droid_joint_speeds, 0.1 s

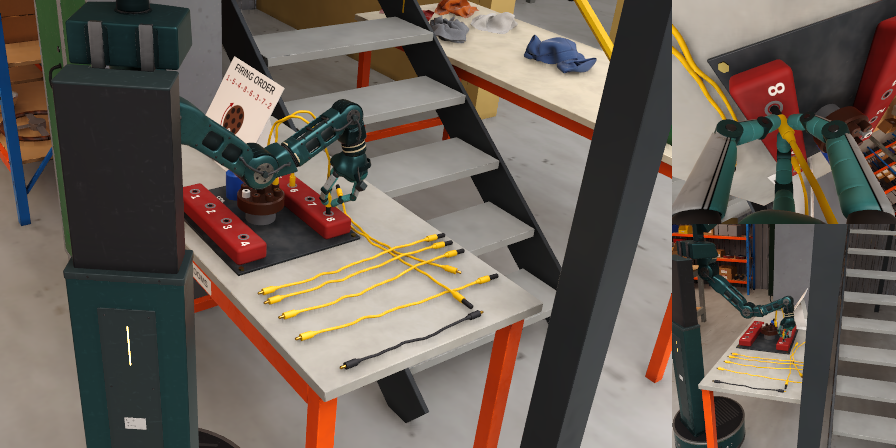R joints 56 42 74 -11 -104 -140, 372 -389 958, 8 40 -91, 15 90 41, 11, tips 0 -14 151, 12 7 152, -12 7 151. Torso joints 707. Base. Camera -1489 -390 1952, 87 -1 -50, 2 -100 6

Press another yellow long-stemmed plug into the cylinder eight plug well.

[0.00, -0.03, -0.05, 0.00, 0.08, 0.02, 1.00, 0.000, 0.000, 0.000, 0.000, 0.000, 0.000, 0.000, 0.000, 0.000, 0.000, 0.000, 0.000, 0.00]
